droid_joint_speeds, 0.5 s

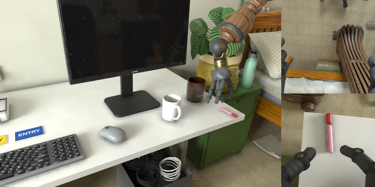R joints -43 66 94 90 -53 -23, 234 -485 68, -4 37 -93, 99 17 2, 38, tips 0 -29 145, 23 100 132, 0 27 146, -23 100 131. L joints 7 121 141 -64 71 -45, 331 332 504, 0 0 -100, 0 -100 0, 126, tips 0 76 145, 23 -74 147, 0 -74 147, -23 -74 147. Torso joints 867. Camera 1004 136 550, -41 -79 -46, -89 46 2

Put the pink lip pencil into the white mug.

[0.31, -0.35, -0.24, -0.27, -0.26, -0.11, 0.78, 0.000, 0.011, 0.000, 0.000, -0.002, 0.002, 0.000, -0.011, 0.000, 0.000, -0.003, 0.003, -0.01, 0.01, 0.00, 0.01, -0.01, -0.01, 0.00, 0.000, 0.000, 0.000, 0.000, 0.000, 0.000, 0.000, 0.000, 0.000, 0.000, 0.000, 0.000, 0.000]
